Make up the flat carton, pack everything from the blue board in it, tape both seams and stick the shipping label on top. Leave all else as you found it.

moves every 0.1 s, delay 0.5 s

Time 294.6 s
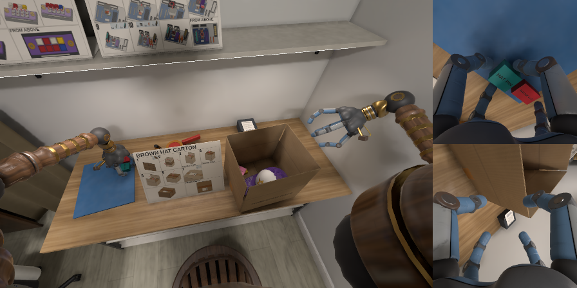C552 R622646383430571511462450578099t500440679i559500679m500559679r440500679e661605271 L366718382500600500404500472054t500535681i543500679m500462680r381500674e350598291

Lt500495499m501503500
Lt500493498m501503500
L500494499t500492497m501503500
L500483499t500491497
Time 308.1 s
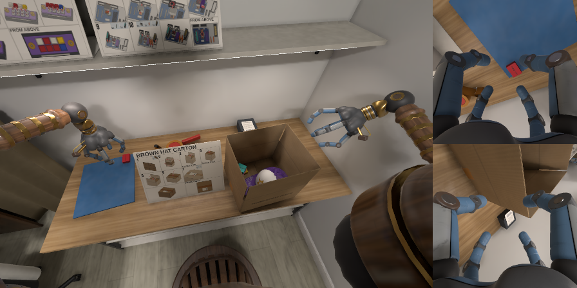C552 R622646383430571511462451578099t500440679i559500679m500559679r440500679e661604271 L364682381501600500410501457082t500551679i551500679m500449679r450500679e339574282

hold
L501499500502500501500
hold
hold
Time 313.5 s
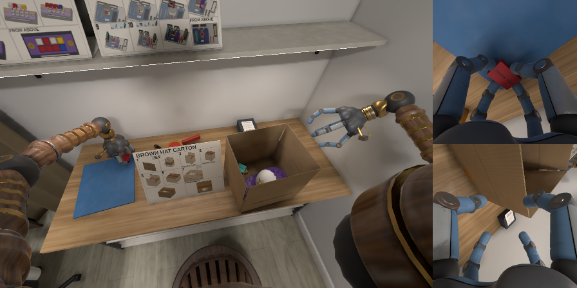C552 R622646382430571511462450578099t500440679i559500679m500559679r440500679e661604270 L360716399500600500404500471037t500528679i538500680m500471680r464501680e362600304

L508454453500488499500e473466460
L512454452500487499500e477469460
L515453453500486499500e482469464
Re499501503 L525453462500486499500e489469475
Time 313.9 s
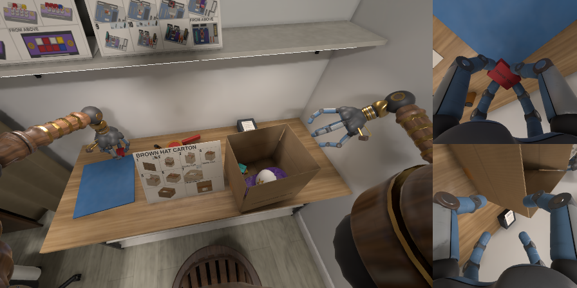C552 R622646382430571511462450578099t500440679i559500679m500559679r440500679e661604270 L361695394499600501406499467037t500528679i538500680m500471680r464501680e350586296

L536454472499487499500e496471488
L547457487499488499500e504476508
L555463500499489499500e510481523
L558465507500490499500e514482531
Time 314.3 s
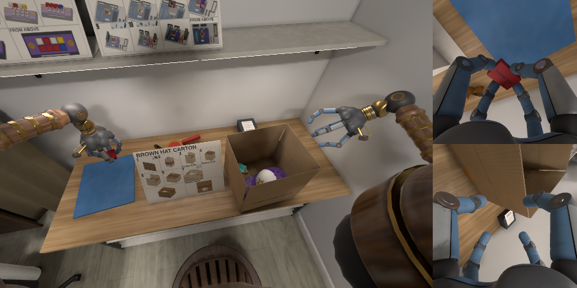C552 R622646382430571511462450578099t500440679i559500679m500559679r440500679e661604271 L366675375498600503413500450037t500528679i537500680m500471680r464500680e337570278

L557468509500490499500e517483534
L538478506500494499500i480498493m500518490
L514492501
hold
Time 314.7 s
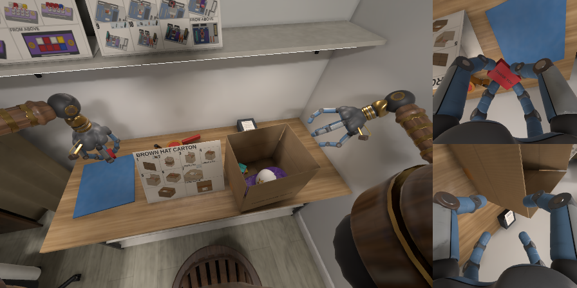C552 R622646383430571511462450578099t500440679i559500679m500559679r440500679e661605271 L380655363497600504425500433037t500528679i537500680m500471680r464500680e334556272

L498500498500500499500
hold
L502499500
L522491503500497500500
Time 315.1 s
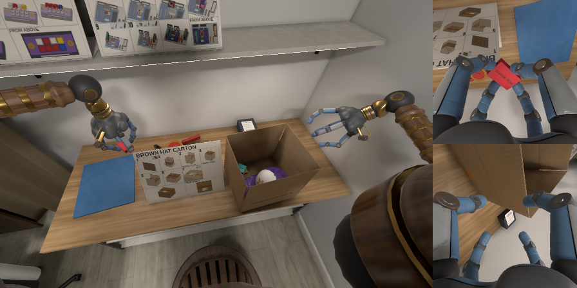C552 R622646383430571511462451578099t500440679i559500679m500559679r440500679e660605271 L402642365496600504435500424037t500528679i537500680m500471680r464500680e340549283

L546480506501494500500e519491531
L561479506501494500500e527487540
L566484504500495500500e531491543
L566491503500496500500e534497544
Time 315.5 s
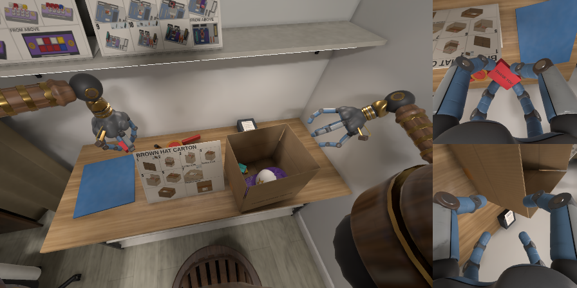C552 R622646383430571511462450578099t500440679i559500679m500559679r440500679e661605271 L403642365497600503435501424037t500528679i537500680m500471679r464500680e341549283

L566497502e537501544
L565500500500499499500e539503542
L565501500500499499500e543504541
L566501500501499499500e546505539
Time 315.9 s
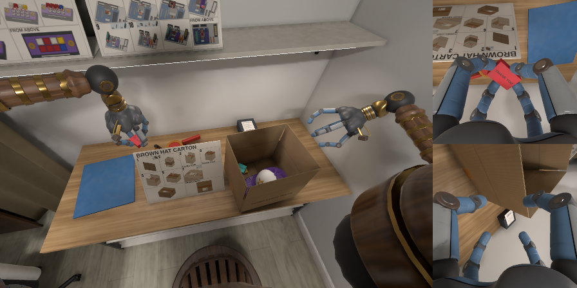C552 R622646383430571511462450578099t500440679i559500679m500559679r440500679e661605271 L420636367497600504440501420037t500528679i537500680m500471679r464500680e348546294

L566501500501499499500e550506537
L566500500e552506534
L566500500500499499500e555505531
L566501500501498499500e558506528
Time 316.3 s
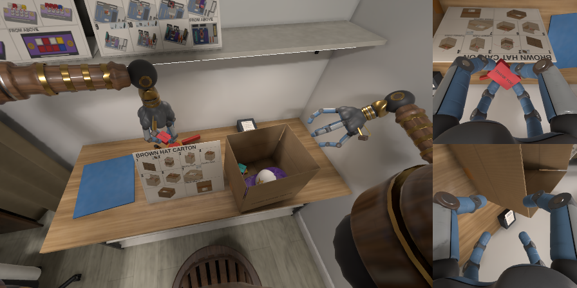C552 R622646382430571511462450578099t500440679i559500679m500559679r440500679e660605270 L450633368496600504444501417037t500528679i537500680m500471679r464500680e364544313

L565501500e558507524
L565500500e559507520
L566500500501499499500e563508517
L564506500e563510513
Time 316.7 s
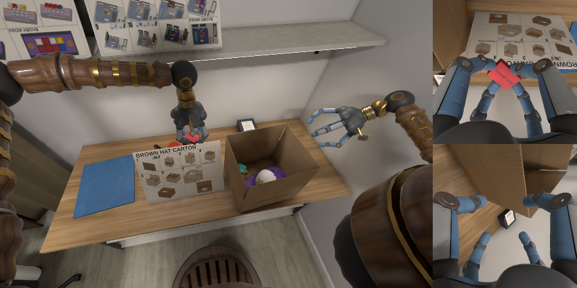C552 R622646382430571511462451578099t500440679i559500679m500559679r440500679e660605270 L480634369496600504445501416037t500528679i537500680m500471679r464500680e386546329

L561514500501499499500e560515509
L543532500e546525506
L520552500e525532503
L504564500e512538502
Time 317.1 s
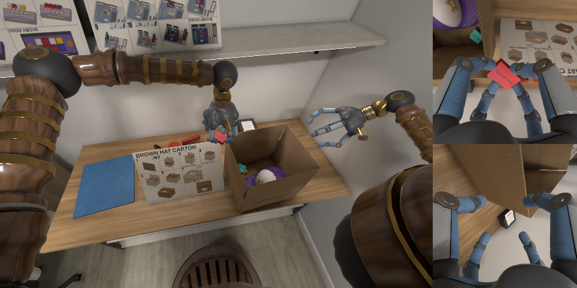C552 R622646382430571511462451578099t500440679i559500679m500559679r440500679e660605270 L509635369496600504447501415037t500528679i537500680m500471679r464500680e412548339

L498566500e507540500
Re498500504 L497565499e508539499
L497565499e508540497
L498555499e509534497
